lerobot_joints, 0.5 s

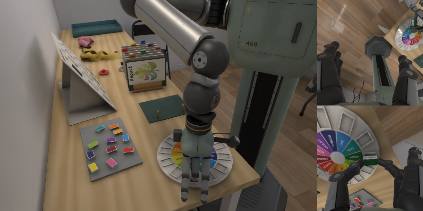R joints 106 16 -113 96 -70 13 143, 526 -59 48, 0 0 -100, 90 43 0, 27, tips 0 -22 145, 23 87 141, 0 22 146, -23 87 141. L joints 155 33 -127 113 -75 49 -111, 443 201 319, 0 0 -100, 0 -100 0, 126, tips 0 76 145, 23 -74 147, 0 -74 147, -23 -74 147. Torso joints 645. Base. Camera 886 87 515, -68 -48 -56, -56 83 -3
{"right_j1.pos": 106.0, "right_j2.pos": 16.4, "right_j3.pos": -112.6, "right_j4.pos": 96.2, "right_j5.pos": -70.5, "right_j6.pos": 12.9, "right_j7.pos": 143.3, "right_grip.pos": 21, "right_thumb_x.pos": 0.0, "right_thumb_y.pos": -22.0, "right_thumb_z.pos": 144.9, "right_index_x.pos": 23.0, "right_index_y.pos": 87.2, "right_index_z.pos": 141.1, "right_middle_x.pos": 0.0, "right_middle_y.pos": 22.2, "right_middle_z.pos": 146.3, "right_ring_x.pos": -23.0, "right_ring_y.pos": 87.2, "right_ring_z.pos": 141.1, "left_j1.pos": 155.2, "left_j2.pos": 32.9, "left_j3.pos": -127.2, "left_j4.pos": 113.3, "left_j5.pos": -74.7, "left_j6.pos": 49.0, "left_j7.pos": -110.9, "left_grip.pos": 100, "left_thumb_x.pos": 0.0, "left_thumb_y.pos": 75.7, "left_thumb_z.pos": 144.9, "left_index_x.pos": 23.0, "left_index_y.pos": -74.0, "left_index_z.pos": 146.6, "left_middle_x.pos": 0.0, "left_middle_y.pos": -74.0, "left_middle_z.pos": 146.6, "left_ring_x.pos": -23.0, "left_ring_y.pos": -74.0, "left_ring_z.pos": 146.6, "t1.pos": 645.3, "forward.pos": 0.0, "left.pos": 0.0, "turn_left.pos": 0.0}

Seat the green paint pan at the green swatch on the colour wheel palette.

{"right_j1.pos": 105.5, "right_j2.pos": 16.3, "right_j3.pos": -112.6, "right_j4.pos": 95.8, "right_j5.pos": -70.5, "right_j6.pos": 12.7, "right_j7.pos": 144.1, "right_grip.pos": 10, "right_thumb_x.pos": 0.0, "right_thumb_y.pos": -15.5, "right_thumb_z.pos": 143.1, "right_index_x.pos": 23.0, "right_index_y.pos": 87.1, "right_index_z.pos": 141.2, "right_middle_x.pos": 0.0, "right_middle_y.pos": 12.3, "right_middle_z.pos": 143.4, "right_ring_x.pos": -23.0, "right_ring_y.pos": 87.1, "right_ring_z.pos": 141.2, "left_j1.pos": 155.2, "left_j2.pos": 32.9, "left_j3.pos": -127.1, "left_j4.pos": 113.3, "left_j5.pos": -74.7, "left_j6.pos": 49.0, "left_j7.pos": -110.9, "left_grip.pos": 100, "left_thumb_x.pos": 0.0, "left_thumb_y.pos": 75.7, "left_thumb_z.pos": 144.9, "left_index_x.pos": 23.0, "left_index_y.pos": -74.0, "left_index_z.pos": 146.6, "left_middle_x.pos": 0.0, "left_middle_y.pos": -74.0, "left_middle_z.pos": 146.6, "left_ring_x.pos": -23.0, "left_ring_y.pos": -74.0, "left_ring_z.pos": 146.6, "t1.pos": 645.4, "forward.pos": 0.0, "left.pos": 0.1, "turn_left.pos": 0.0}
